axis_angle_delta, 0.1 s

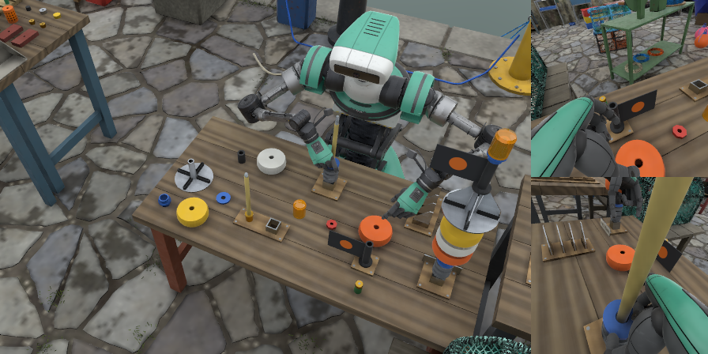R 455 0 136, -35 29 -89, 70 71 -4, 32, tips 18 15 109, 16 79 108, 6 45 62, -10 43 56, -22 42 51. L 607 256 183, -4 -48 -88, -100 9 0, 46, tips 15 -5 125, 15 -88 125, 6 -44 74, -10 -40 66, -21 -39 59. Base. Camera 1692 352 1523, -58 -30 -76, -44 90 -2

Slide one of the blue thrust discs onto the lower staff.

right position: 0.0 0.0 -1.1; rotation: -0.21 -0.68 -0.71 0.1; gripper: 1.7; thumb: -0.1 0.3 0.0; index: 0.0 -0.3 0.0; middle: 0.0 0.0 0.0; ring: 0.0 0.0 0.0; little: 0.0 0.0 0.0
left position: 0.0 0.0 0.0; gripper: 4.6; thumb: 0.0 0.0 0.0; index: 0.0 0.1 0.0; middle: 0.0 0.0 0.0; ring: 0.0 0.0 0.0; little: 0.0 0.0 0.0
base: 0.0 0.0 0.0
